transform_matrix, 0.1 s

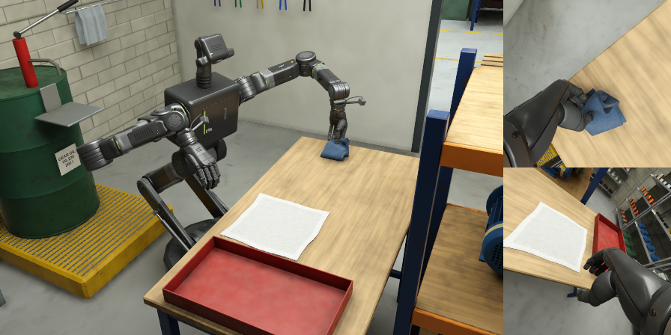R 411 -323 163, 0 0 -100, 100 0 0, 45, tips 15 17 124, 21 76 125, 4 77 125, -12 76 122, -28 79 109. L 475 357 55, 15 -58 -80, 19 -77 60, 7, tips 17 -40 122, 21 -62 125, 4 -62 125, -13 -61 122, -29 -63 110. Base. Camera 1431 -1144 953, -61 62 -50, 73 68 -5
right matrix: 0.000 1.000 0.000 0.411 1.000 0.000 0.002 -0.323 0.002 0.000 -1.000 0.163; gripper: 0.045; thumb: 0.015 0.017 0.124; index: 0.021 0.076 0.125; middle: 0.004 0.077 0.125; ring: -0.012 0.076 0.122; little: -0.028 0.079 0.109
left matrix: 0.970 0.194 0.146 0.475 0.243 -0.774 -0.584 0.357 0.000 0.602 -0.798 0.055; gripper: 0.007; thumb: 0.017 -0.040 0.122; index: 0.021 -0.062 0.125; middle: 0.004 -0.062 0.125; ring: -0.013 -0.061 0.122; little: -0.029 -0.063 0.110
base: 0.000 0.000 0.000

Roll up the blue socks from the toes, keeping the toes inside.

right matrix: -0.001 1.000 0.000 0.411 1.000 0.001 0.004 -0.323 0.004 0.000 -1.000 0.163; index: 0.021 0.075 0.125; ring: -0.012 0.077 0.122; little: -0.027 0.079 0.109
left matrix: 0.970 0.195 0.147 0.475 0.244 -0.775 -0.582 0.360 0.000 0.601 -0.799 0.058; gripper: 0.037; thumb: 0.015 -0.020 0.124; index: 0.021 -0.073 0.125; middle: 0.004 -0.072 0.125; ring: -0.012 -0.070 0.121; little: -0.028 -0.072 0.109
